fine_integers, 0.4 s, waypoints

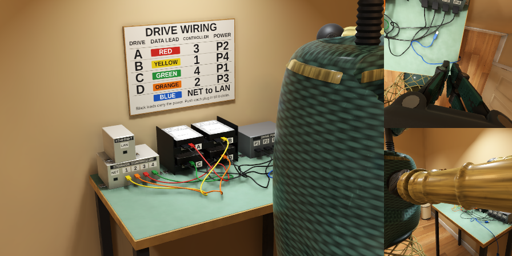R 517 -412 213, 6 -1 -100, -23 -97 0, 6. Base. Camera -493 692 619, 82 -49 -30, -52 -85 -3
51735,-41186,21348,31159,-3573,888,640,0,0,0

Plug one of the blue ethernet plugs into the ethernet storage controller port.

50432,-39587,18878,31224,3897,295,2024,5,2,1
